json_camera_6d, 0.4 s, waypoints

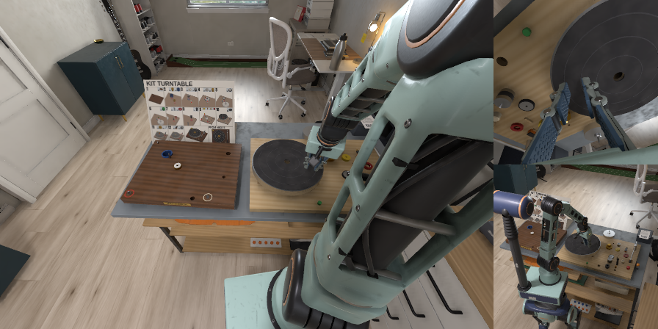R 240 1 680, 8 42 90, -94 -27 21, 24. Base. Camera 640, 0 -67 -74
{"arm": {"position": [0.240, 0.001, 0.680], "rotation": [-0.333, 0.864, -0.377, -0.940, -0.271, 0.208], "gripper": 0.024}, "base": [0.000, 0.000, 0.000]}

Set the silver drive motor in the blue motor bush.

{"arm": {"position": [0.403, 0.016, 0.668], "rotation": [-0.572, 0.754, -0.323, -0.805, -0.439, 0.400], "gripper": 0.024}, "base": [0.000, 0.000, 0.000]}
